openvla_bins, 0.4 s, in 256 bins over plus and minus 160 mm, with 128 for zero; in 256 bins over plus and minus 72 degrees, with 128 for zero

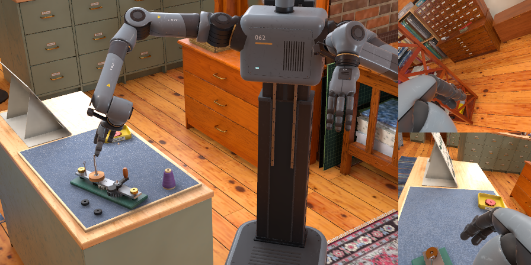R -350 48 1948, -37 87 33, -10 -40 91, 78, tips 17 1 124, 28 92 125, 6 98 124, -13 40 67. L 371 -44 1520, 4 89 45, 28 -44 85, 96, tips 17 13 122, 29 -106 123, 6 -107 125, -18 -107 121. Base. Camera 1094, -3 -89 -45

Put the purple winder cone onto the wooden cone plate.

171 125 125 129 175 141 146 128 135 128 128 125 128 128 121 128 128 128 128 128 128 128 128 128 128 255 128 128 128 128 128 128 128 128 128 128 128 128 128 128 128
